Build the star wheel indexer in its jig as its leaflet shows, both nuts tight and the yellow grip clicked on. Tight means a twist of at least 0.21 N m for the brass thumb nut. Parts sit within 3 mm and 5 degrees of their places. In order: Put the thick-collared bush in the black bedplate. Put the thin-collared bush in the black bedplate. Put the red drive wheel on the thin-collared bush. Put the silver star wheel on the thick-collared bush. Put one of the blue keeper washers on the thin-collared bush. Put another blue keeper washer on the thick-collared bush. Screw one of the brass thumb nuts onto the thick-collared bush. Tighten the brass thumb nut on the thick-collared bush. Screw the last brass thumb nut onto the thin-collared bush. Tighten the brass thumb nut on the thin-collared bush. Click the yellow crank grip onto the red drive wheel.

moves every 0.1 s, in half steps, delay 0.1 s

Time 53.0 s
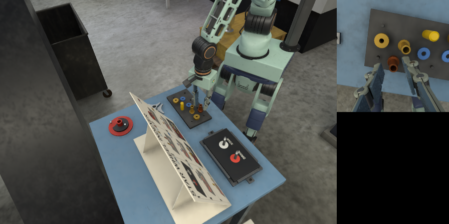C547 R524674417500600500420500560036e567531441

R500510500
hold
hold
R500500500500500500464
hold
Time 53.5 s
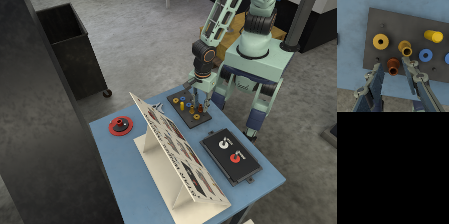C547 R524676417500600500420500560036e566532441

hold
hold
hold
hold
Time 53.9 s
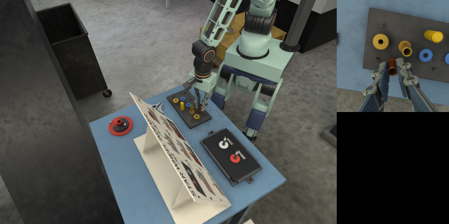C547 R524676417500600500420500560015e566532441

hold
hold
R500484500
R500468500
R503450493
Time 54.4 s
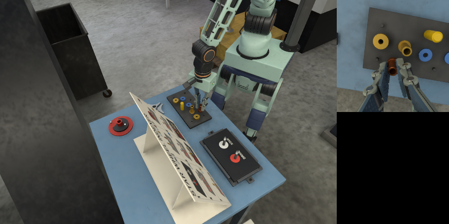C547 R524674417500600500420500560015e568530443

R506440480
R516436458
R524440438
R527444423
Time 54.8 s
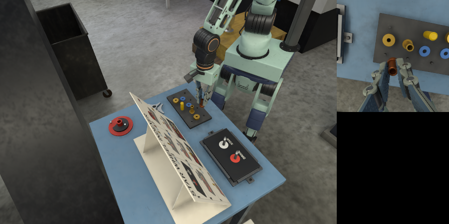C547 R526662412500600500420500560015e574527448

R530450418
R531458414
R533462412
R534470409
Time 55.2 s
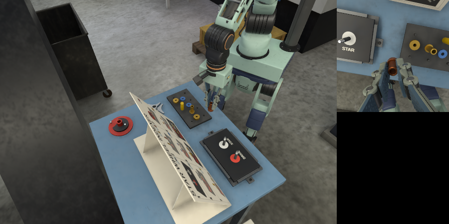C547 R534650392500600500420500560015e579527445

R532480410e513516456
R532502416
R526522429
R517530454
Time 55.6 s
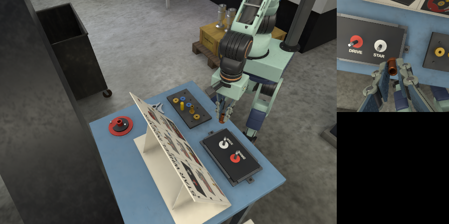C547 R541648374500600501420500560015e581532435

R507528476
R503516493
hold
R500498500
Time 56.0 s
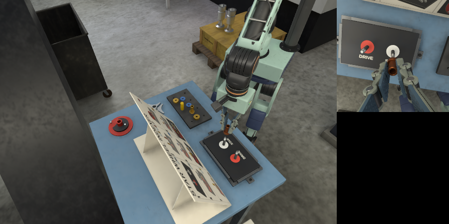C547 R543653369500600500420500560015e581534431

hold
R500502500
R498514500
R498526498
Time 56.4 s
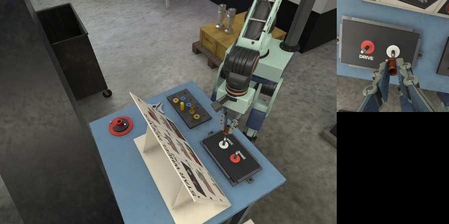C547 R543653369500600500420500560015e580534431

R500532498
R500532500
R498526500
R498524500
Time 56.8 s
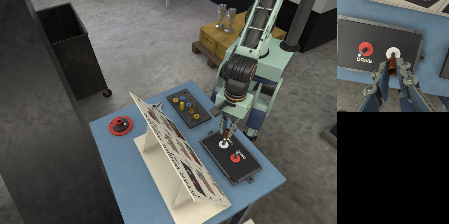C547 R542660369500600500420500560015e579536427

R500528500
R500532500
R500540500
R500544500
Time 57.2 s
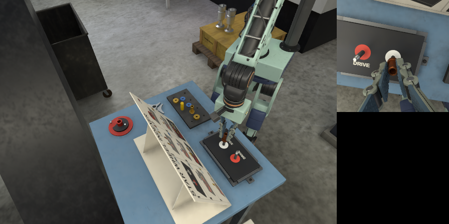C547 R542667369500600500420500560015e578539423

R500536500
R500524500
R500510500
hold
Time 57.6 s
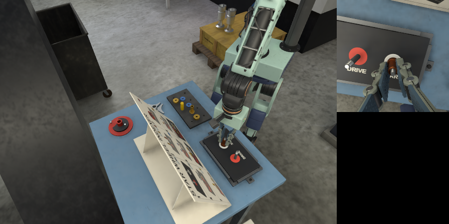C547 R542673369500600500420500560015e577541421

hold
R500502500500500500512
hold
hold
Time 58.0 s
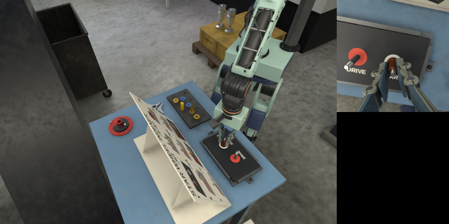C547 R542674369500600500420500560024e577541421

hold
hold
hold
R500484500
R500464500500500500503
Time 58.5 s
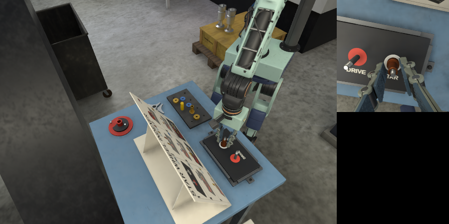C547 R542673369500600500420500560027e577541421

R498446502
R494436509
R482440530502506500500
R469448555502510500500
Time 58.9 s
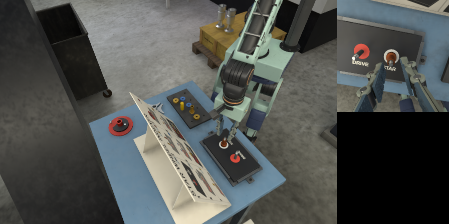C547 R541660371500600500421500561030e579535429

R457464578500514500500
R451476588500518500500
R448490592502518500500
R448500592502518500500
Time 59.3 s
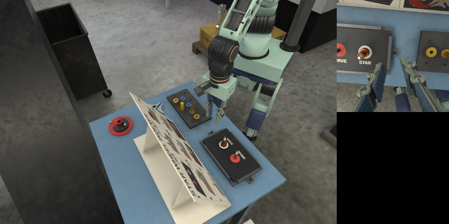C547 R530654390500600500429500571030e577529441

R446512593502518500500
R449522590500518500500
R454532583500516500500
R460540572502514502500
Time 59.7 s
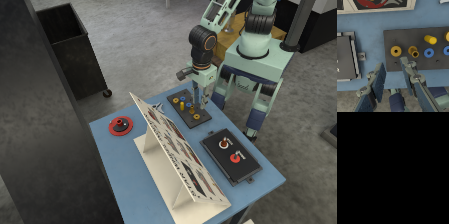C547 R519658409501600499439501579030e572528446

R471540547502510502500
R486534523
R495520507
hold
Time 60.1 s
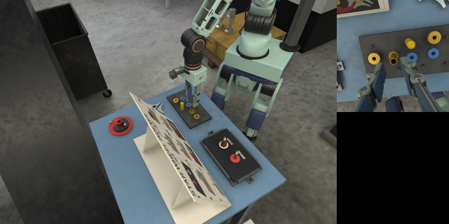C547 R515666416500600500443500582030e567530443

hold
hold
R500512500
R500524500e492510481
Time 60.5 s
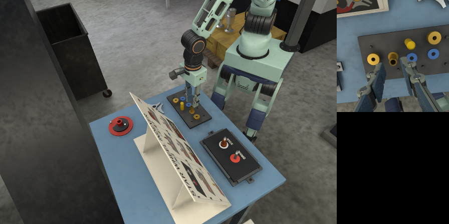C547 R515667416500600500443500582030e567531442

R500536500e485514475
R500542500e479518476
R498534500e482516483
R500520500e490510490
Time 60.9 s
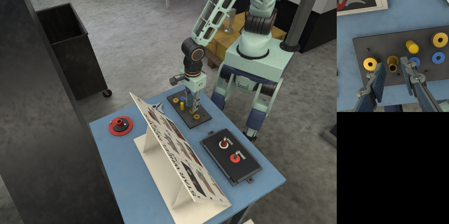C547 R514675416500600500443500582030e563534437

R502508500
hold
R500500500
R500500500500500500470
hold
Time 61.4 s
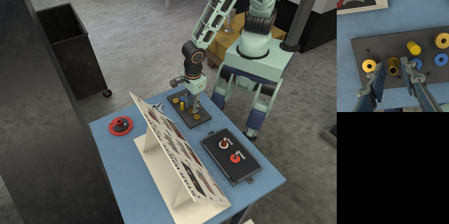C547 R515676416500600500443500582030e563535437

hold
hold
hold
hold
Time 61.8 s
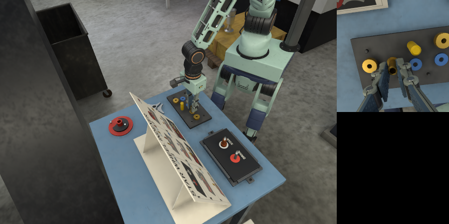C547 R515676416500600500443500582015e563535437

hold
hold
R500484500
R502466498
R510448482
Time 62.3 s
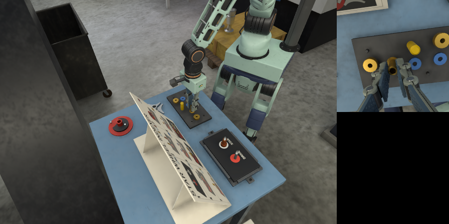C547 R515672416500600500443500582015e565533439

R522440459
R534442438
R544450424
R548456415
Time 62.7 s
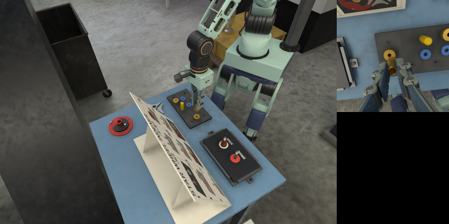C547 R522660403500600500443499582015e574530442

R548464415
R549466410
R551468410
R551470412
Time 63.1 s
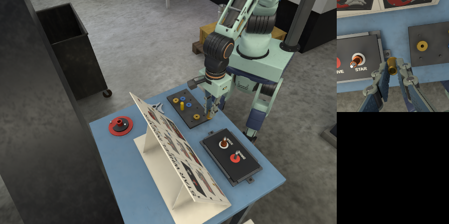C547 R533652384500600501443499582015e579530438

R551472410
R549478410
R549486410
R546506415
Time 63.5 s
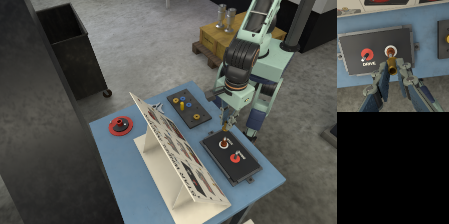C547 R544647365500600501443499582015e583534430

R542524426
R527532452e512526461
R514530477
R505518493
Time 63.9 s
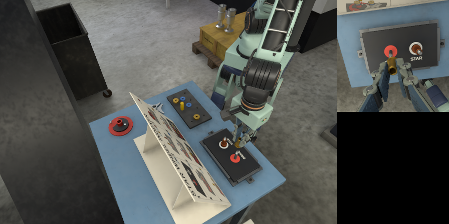C547 R551653353500600501442499582015e585540421

hold
R498500500
hold
R500502500
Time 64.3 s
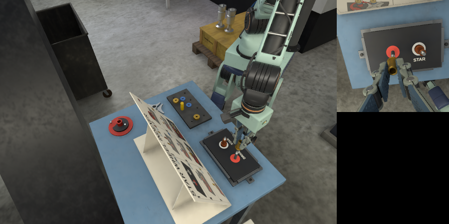C547 R551654353500600500443500582015e585540421

R500512500
R500524500
R498530500
R500528502
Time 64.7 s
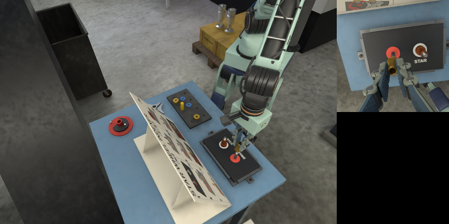C547 R550658353500600501443499582015e585541419

R500524500
R500522500
R500528500
R500534500
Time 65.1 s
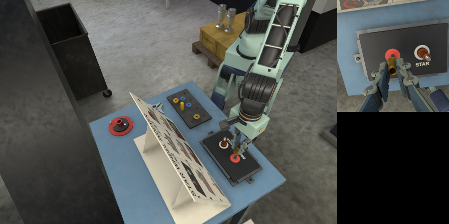C547 R550664353500600500443500582015e584543417

R500540500
R500542500
R500534500
R500522500
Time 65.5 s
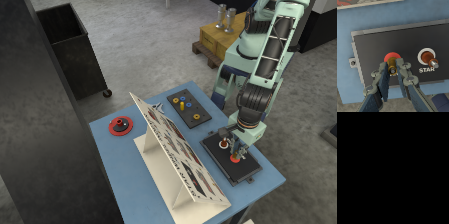C547 R551672353500600501442499582015e583546414

R500510500
hold
hold
R500502500500500500512
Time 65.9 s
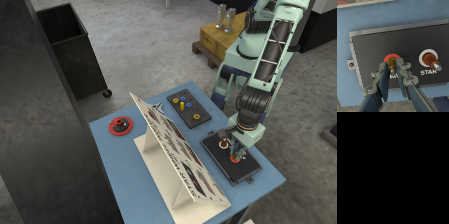C547 R551673353500600500443500582015e583547413

hold
hold
hold
hold
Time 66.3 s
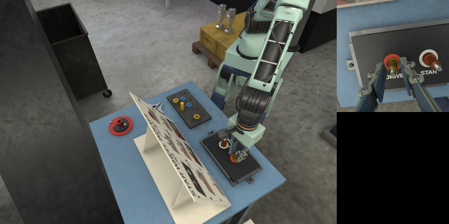C547 R551674353500600500443500582027e583547413

hold
R500484500
R498466500500500500513
R498450500
R495442505
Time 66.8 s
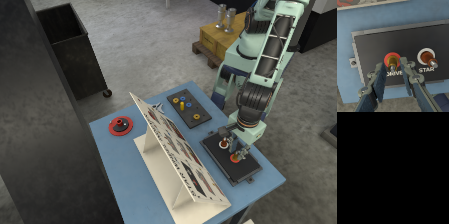C547 R550667353500600500443500582036e584544416

R476444521
R454452542500502500500
R436462558502504500500
R428472566502504500500
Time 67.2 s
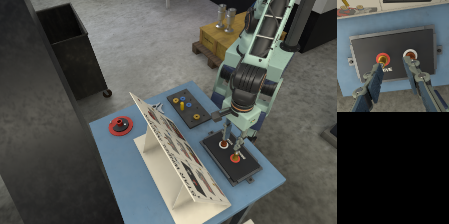C547 R541656361500600500444500583040e581538424

R423480571500506500500
R423482571500506500500
R422484569500506500500
R422488569502506500500
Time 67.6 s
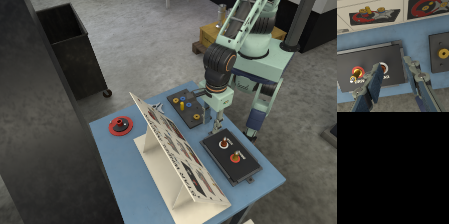C547 R524652376500600499447501585040e575535431

R419490572500506502500e477496517
R419492574500506502500
R423492573500508502500
R423492571500508502500
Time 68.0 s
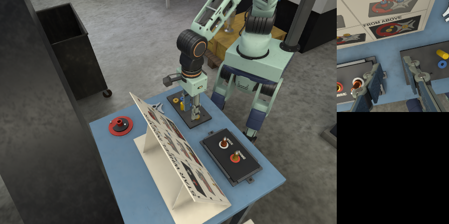C547 R507650392499600499452500588040e569534435

R423492571500506502500
R423492571500506502500
R418494570500506502500
R416496566500506500500
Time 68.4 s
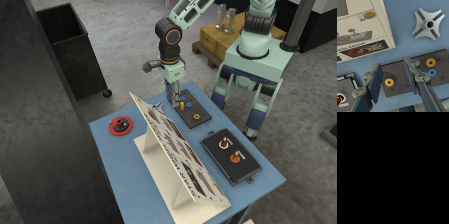C547 R490648407499600499456500590040e561535438

R409500555500508500500
R405506542500508502500
R402516518500506502500
R400524498500506502500
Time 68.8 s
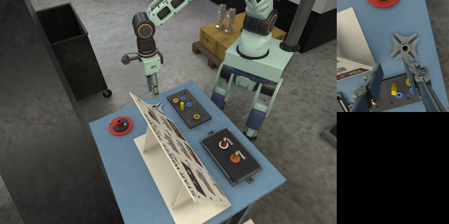C547 R469650416499600499461501592040e547542437

R398530480500506502500
R404534469498506502500
R409538464499506504500
R412544459499506504500
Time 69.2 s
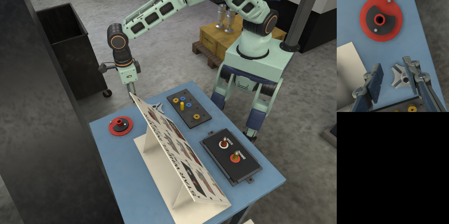C547 R450656411499600499464500593040e534555433

R422550459498506502500
R433554463
R456548474
R478536484
